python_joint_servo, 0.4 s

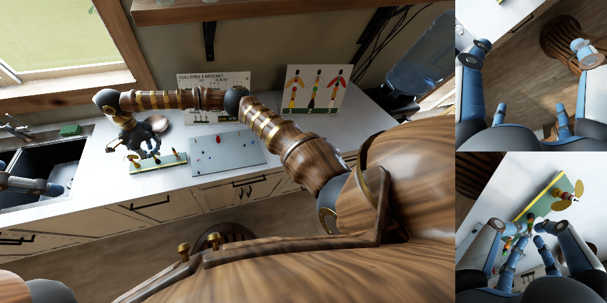R joints -1 75 -82 85 74 -97 88, 596 216 138, 0 0 -100, 100 -7 0, 28, tips 0 -27 179, 23 0 178, -1 20 180, -23 0 179. L joints 100 102 -38 144 -39 107 -24, 265 360 484, 0 0 -100, 15 -99 0, 195, tips 0 110 179, 110 0 179, 0 -110 179, -110 0 179. Torso joints 428. Base. Camera 102 -17 749, 52 -17 -84, -30 -95 0
right.servo_j([-0.018, 1.309, -1.427, 1.492, 1.295, -1.687, 1.541])
right.gripper.move(0.028)
right.move_thumb(0.000, -0.027, 0.179)
right.move_index(0.023, 0.000, 0.178)
right.move_middle(-0.001, 0.020, 0.180)
right.move_ring(-0.023, 0.000, 0.179)
left.servo_j([1.737, 1.776, -0.665, 2.512, -0.686, 1.864, -0.411])
left.gripper.move(0.195)
left.move_thumb(0.000, 0.110, 0.179)
left.move_index(0.110, 0.000, 0.179)
left.move_middle(0.000, -0.110, 0.179)
left.move_ring(-0.110, 0.000, 0.179)
torso.move(0.428)
base.move(0.000, 0.000, 0.000)

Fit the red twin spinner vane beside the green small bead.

right.servo_j([-0.006, 1.344, -1.413, 1.511, 1.332, -1.710, 1.536])
right.gripper.move(0.019)
right.move_thumb(0.000, -0.022, 0.178)
right.move_index(0.020, 0.000, 0.177)
right.move_middle(0.000, 0.019, 0.177)
right.move_ring(-0.019, 0.000, 0.177)
left.servo_j([1.737, 1.777, -0.664, 2.511, -0.685, 1.864, -0.411])
